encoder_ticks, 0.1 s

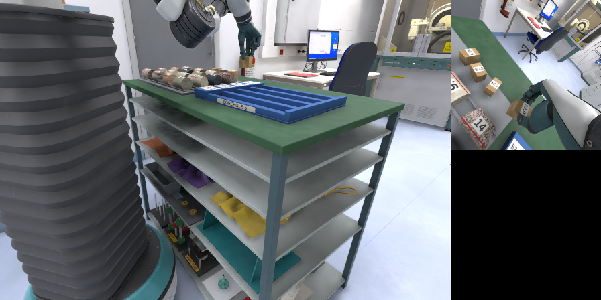R joints 17 38 95 25 -77 21, 506 -473 1004, -2 0 -100, 95 -33 -2, 24, tips 15 27 124, 23 67 125, 6 66 125, -9 40 58, -21 40 53. Torso joints 453. Base. Camera -573 -652 1060, 89 22 -41, 24 -97 1
2241,2480,3125,2336,1171,2286,24,15,27,124,23,67,125,6,66,125,-9,40,58,-21,40,53,453,0,0,2048

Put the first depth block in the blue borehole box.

2206,2606,3101,2603,1251,2060,9,19,59,111,21,50,119,5,49,118,-10,40,58,-21,40,52,453,0,0,2048
